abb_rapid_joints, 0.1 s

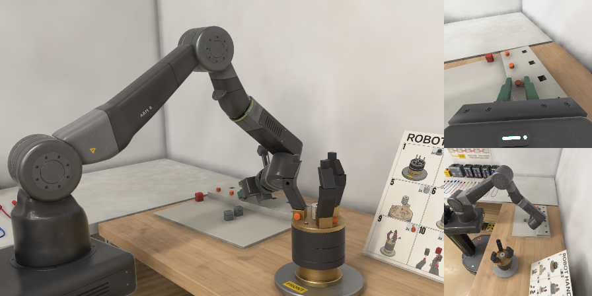R joints 14 67 62 71 68 55, 689 18 47, 31 83 -47, 94 -35 0, 26. Torso joints 529. Base. Camera -394 -896 466, 72 67 -19, 67 -74 -4
MoveAbsJ [14.5,67.5,62.5,71.2,68.3,55.0], vmax, fine, tool0;
g_MoveTo 26.0;
Set_torso [528.9];
Set_base [0.0,0.0,0.0];

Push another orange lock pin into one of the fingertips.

g_MoveTo 0.0;
Set_base [-0.1,0.0,0.0];
